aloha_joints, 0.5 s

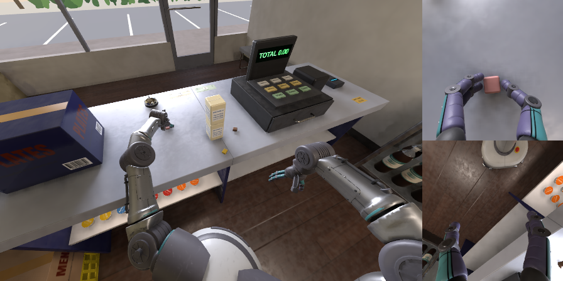R joints 152 20 37 94 -32 -76 -53, 330 -130 99, 0 0 -100, 0 100 0, 83, tips 0 -50 96, 8 49 97, -8 49 97. L joints 120 44 28 44 123 49 -80, 474 468 13, 46 28 -85, 38 -92 -10, 23, tips 0 17 96, 8 -16 96, -8 -18 97. Torso joints 188. Camera 51 30 563, 59 25 -77, 39 -92 0
[2.088, 0.772, 0.482, 0.774, 2.147, 0.860, -1.397, 0.27, 0.000, 0.017, 0.096, 0.008, -0.016, 0.096, -0.008, -0.018, 0.097, 2.659, 0.344, 0.637, 1.632, -0.563, -1.321, -0.931, 1.00, 0.000, -0.050, 0.096, 0.008, 0.049, 0.097, -0.008, 0.049, 0.097, 0.188]

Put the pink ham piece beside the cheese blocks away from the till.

[2.114, 0.766, 0.490, 0.756, 2.149, 0.901, -1.412, 0.00, 0.000, 0.004, 0.091, 0.008, -0.006, 0.094, -0.008, -0.006, 0.094, 2.659, 0.344, 0.637, 1.632, -0.563, -1.321, -0.931, 1.00, 0.000, -0.050, 0.096, 0.008, 0.049, 0.097, -0.008, 0.049, 0.097, 0.188]
